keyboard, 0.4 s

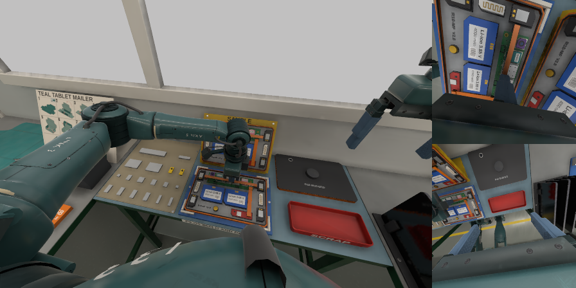R 324 208 214, 0 100 0, 98 0 -21, 110. L 56 472 325, 0 100 3, 21 -3 98, 0. Base. Head 12 43. Camera 1266, 0 69 73, 100 0 0

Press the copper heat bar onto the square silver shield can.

L> a2 f8 w1 k1
